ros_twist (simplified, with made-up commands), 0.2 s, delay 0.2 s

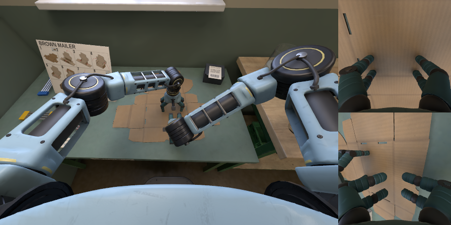R 372 -28 53, 47 1 -88, -88 -2 -47, 25, tips 19 -21 109, 19 20 109, -19 20 109, -19 -21 109. L 518 -18 17, 4 0 -100, -2 100 0, 85, tips 19 51 131, 19 -51 131, -19 -50 131, -19 50 131. Base. Head 0 57. Camera 121 0 579, 54 0 -84, 0 -100 0

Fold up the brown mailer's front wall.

right_twist: {linear: {x: -0.019, y: -0.005, z: -0.110}, angular: {x: 0.00, y: 0.00, z: 0.00}}
right_gripper: {position: 0.025}
right_thumb: {thumb_x: 0.000, thumb_y: 0.000, thumb_z: 0.000}
right_index: {index_x: 0.000, index_y: 0.000, index_z: 0.000}
right_middle: {middle_x: 0.000, middle_y: 0.000, middle_z: 0.000}
right_ring: {ring_x: 0.000, ring_y: 0.000, ring_z: 0.000}
left_twist: {linear: {x: -0.001, y: 0.000, z: -0.004}, angular: {x: 0.00, y: 0.00, z: 0.00}}
left_gripper: {position: 0.071}
left_thumb: {thumb_x: 0.000, thumb_y: 0.000, thumb_z: 0.000}
left_index: {index_x: 0.000, index_y: 0.000, index_z: 0.000}
left_middle: {middle_x: 0.000, middle_y: 0.000, middle_z: 0.000}
left_ring: {ring_x: 0.000, ring_y: 0.000, ring_z: 0.000}
cmd_vel: {linear: {x: 0.000, y: 0.000}, angular: {z: 0.00}}
head: {pan: 0.00, tilt: 0.00}
